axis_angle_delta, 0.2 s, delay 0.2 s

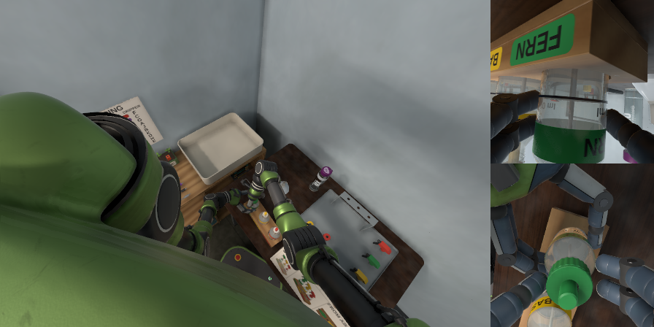R 399 156 143, 2 1 -100, 100 -7 2, 39, tips 0 -29 146, 12 28 147, -12 28 147. L 397 160 73, 28 -86 -42, 95 30 0, 48, tips 0 33 145, 12 -33 147, -12 -33 147. Base. Camera 92 36 1043, 45 26 -86, 50 -87 0

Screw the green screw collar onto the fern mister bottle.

right position: -0.1 -0.1 0.1; rotation: -0.01 0.01 1.00 63.9; gripper: 3.9; thumb: 0.0 0.0 0.0; index: 0.0 0.0 0.0; middle: 0.0 0.0 0.0
left position: 0.0 0.0 0.0; rotation: -0.51 -0.82 -0.28 0.1; gripper: 3.3; thumb: 0.0 -2.8 -1.0; index: 0.0 2.3 -0.6; middle: 0.0 2.4 -0.7
base: 0.0 0.0 0.0
